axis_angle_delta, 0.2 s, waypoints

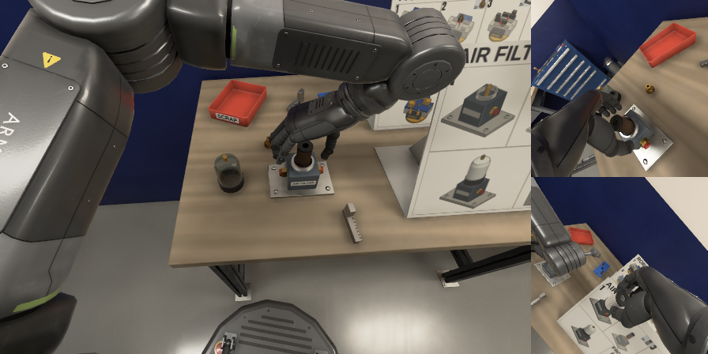R 461 -260 1169, -1 0 -100, 87 50 0, 21, tips 15 29 124, 20 66 125, 4 64 125, -12 59 122, -28 61 109. L 452 -11 920, 0 0 -100, -6 -100 0, 64, tips 15 -7 124, 21 -86 126, 4 -86 125, -13 -86 121, -28 -88 109. Base. Head 9 45. Camera 157 10 1246, 56 11 -82, 15 -99 -3

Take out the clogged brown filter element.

right position: 0.0 0.0 0.0; rotation: 0.86 0.51 0.00 0.1; gripper: 0.6; thumb: 0.3 2.6 -1.0; index: -0.1 -2.1 -0.8; middle: 0.0 -0.7 -0.3; ring: 0.0 0.0 0.0; little: 0.0 0.0 0.0
left position: 0.0 0.0 0.0; gripper: 5.2; thumb: 0.0 -0.8 0.0; index: 0.0 0.8 0.0; middle: 0.0 0.9 0.0; ring: 0.0 0.9 0.0; little: 0.0 0.8 0.0
base: 0.0 0.0 0.0
